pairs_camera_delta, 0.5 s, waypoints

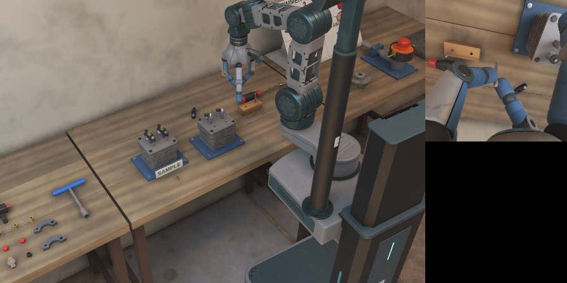R 89 -212 1773, 2 75 66, -100 1 1, 1, tips 0 -10 157, 103 0 152, 0 10 157, -103 0 152. Base. Camera 2018, -2 -75 -66

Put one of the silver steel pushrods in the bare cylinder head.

position x=-55 y=+16 z=-109 rotation rx=-0.7 ry=-12.7 rz=-11.7 grip=-1 thumb thumb_x=+0 thumb_y=+7 thumb_z=-4 index index_x=-5 index_y=+0 index_z=+3 middle middle_x=+0 middle_y=-12 middle_z=-7 ring ring_x=+5 ring_y=+0 ring_z=+3 | base forward=+0 left=+0 turn_left=+0.0
